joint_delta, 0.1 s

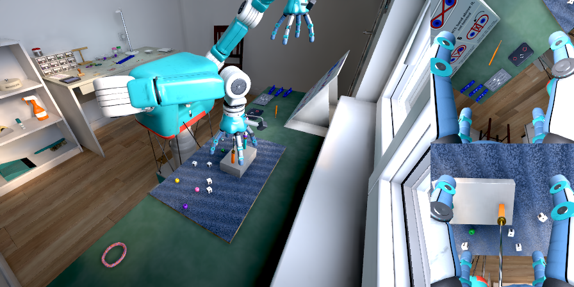R joints 118 68 -91 95 -67 89 2, 514 -251 117, 0 1 -100, -67 -74 -1, 126, tips 0 -73 123, 73 0 123, 0 72 123, -73 0 123. L joints 149 35 -117 35 -37 115 -62, 522 162 368, 0 0 -100, 0 -100 0, 126, tips 0 73 123, 73 0 123, 0 -73 123, -73 0 123. Torso joints 202. Base. Camera 767 -692 514, -48 64 -60, 82 57 -5

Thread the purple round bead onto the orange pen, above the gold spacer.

R513499507487509520496483t500512500i488500500m500488500r512500500 L500501500501500500500500
